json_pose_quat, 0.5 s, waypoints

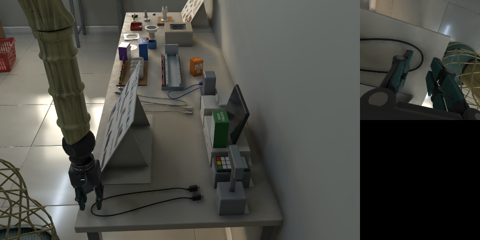R 524 -215 41, 0 0 -100, -100 3 0, 38. Base. Camera 735 -948 853, 7 81 -58, 100 -7 1
{"arm": {"position": [0.524, -0.215, 0.041], "rotation": [0.003, -0.698, 0.717, 0.001], "gripper": 0.038}, "base": [0.000, 0.000, 0.000]}

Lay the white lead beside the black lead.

{"arm": {"position": [0.524, -0.217, 0.014], "rotation": [0.003, -0.697, 0.717, 0.001]}}
